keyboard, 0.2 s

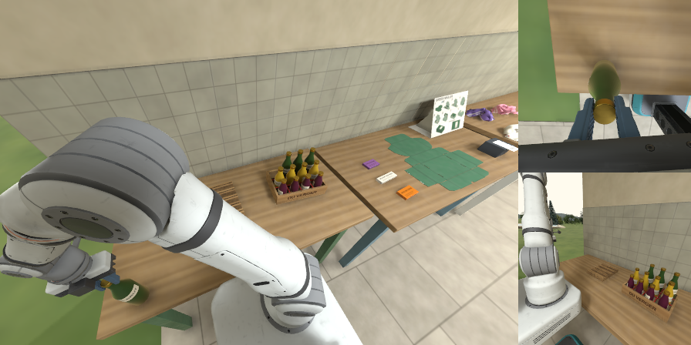R -427 569 124, 0 100 0, 88 0 48, 24. Base. Camera 769, 0 71 71, 100 0 0

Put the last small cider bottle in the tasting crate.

> d21 r19 w24 x24
